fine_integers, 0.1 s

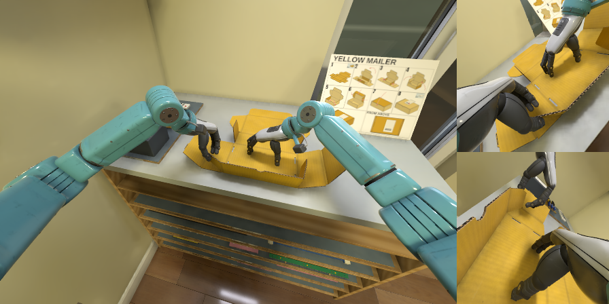R 614 10 896, 2 1 -100, 33 95 2, 88, tips 15 -5 125, 21 97 126, 4 98 125. L 544 172 936, -12 -19 -97, -98 19 9, 24, tips 15 -27 124, 21 -65 125, 4 -66 126. Base. Head 14 43. Camera 167 21 1315, 71 18 -68, 25 -97 0
61366,1035,89624,5165,30844,267,8786,1494,-537,12454,2109,9732,12564,382,9767,12517,54405,17162,93571,18694,-22492,953,2394,1456,-2662,12443,2084,-6523,12533,440,-6590,12555,0,0,0,2513,7484

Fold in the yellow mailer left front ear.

61315,857,88130,5143,30963,179,7228,1494,763,12654,2109,8932,12664,382,9367,12517,56587,14314,94370,18715,-22504,975,2269,1552,-2779,12492,2082,-6542,12538,442,-6606,12562,3,-10,-1,2519,7482
